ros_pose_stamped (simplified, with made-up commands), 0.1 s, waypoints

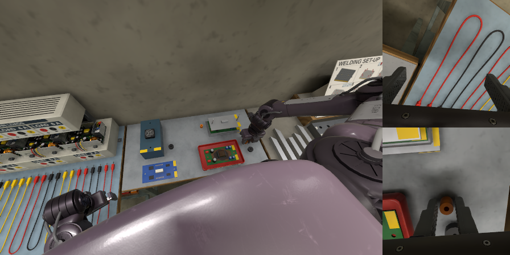R 322 -463 17, 0 0 -100, -23 -97 0, 24. L 278 289 132, 10 15 -98, -18 97 13, 110. Base. Camera 116 -29 745, 49 -21 -85, -39 -92 0
right_pose: {position: {x: 0.3216, y: -0.4629, z: 0.0169}, orientation: {x: -0.993, y: 0.114, z: 0.000, w: 0.000}}
right_gripper: {position: 0.0241}
left_pose: {position: {x: 0.2782, y: 0.2889, z: 0.1322}, orientation: {x: -0.087, y: 0.992, z: 0.073, w: 0.058}}
left_gripper: {position: 0.1100}
base: {forward: 0.0000, left: 0.0000, turn_left: 0.000}

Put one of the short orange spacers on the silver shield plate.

right_pose: {position: {x: 0.3216, y: -0.4629, z: 0.0169}, orientation: {x: -0.993, y: 0.117, z: -0.001, w: -0.001}}
right_gripper: {position: 0.0086}
left_pose: {position: {x: 0.2780, y: 0.2898, z: 0.1321}, orientation: {x: -0.087, y: 0.992, z: 0.072, w: 0.059}}
base: {forward: -0.0006, left: -0.0004, turn_left: 0.000}
